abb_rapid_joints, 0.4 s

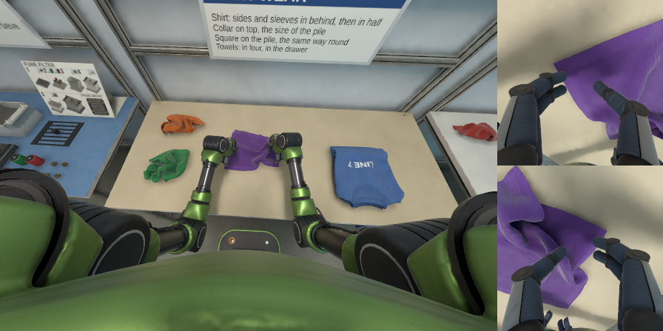R joints -10 7 97 14 -67 160, 563 -111 860, 0 1 -100, -87 -49 0, 38, tips 0 -28 146, 12 27 147, -12 27 147. L joints -9 2 103 15 -68 158, 532 122 860, 0 0 -100, 86 -50 0, 39, tips 0 29 145, 12 -27 146, -12 -28 146. Torso joints 660. Base. Head 3 63. Camera 97 3 1645, 45 2 -89, 5 -100 0
T_ROB_R: MoveAbsJ [-10.0,7.3,97.3,13.6,-66.7,159.7], vmax, fine, tool0;
T_ROB_R: g_MoveTo 38.1;
T_ROB_R: Set_thumb [0.0,-28.4,145.5];
T_ROB_R: Set_index [11.5,26.6,146.7];
T_ROB_R: Set_middle [-11.5,27.0,146.5];
T_ROB_L: MoveAbsJ [-9.1,2.3,103.3,14.5,-67.8,158.0], vmax, fine, tool0;
T_ROB_L: g_MoveTo 39.0;
T_ROB_L: Set_thumb [0.0,28.5,145.3];
T_ROB_L: Set_index [11.5,-27.4,146.3];
T_ROB_L: Set_middle [-11.5,-27.6,146.3];
Set_torso [659.8];
Set_base [0.0,0.0,0.0];
Set_head [2.9,62.9];

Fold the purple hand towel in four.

T_ROB_R: MoveAbsJ [-10.0,6.8,94.3,14.0,-63.3,158.7], vmax, fine, tool0;
T_ROB_R: Set_thumb [0.0,-28.1,145.5];
T_ROB_R: Set_index [11.5,26.9,146.1];
T_ROB_R: Set_middle [-11.5,27.8,146.4];
T_ROB_L: MoveAbsJ [-9.0,1.9,100.1,15.0,-64.5,156.8], vmax, fine, tool0;
T_ROB_L: g_MoveTo 39.4;
T_ROB_L: Set_index [11.5,-27.5,146.2];
T_ROB_L: Set_middle [-11.5,-28.0,146.0];
Set_base [0.2,0.0,0.0];
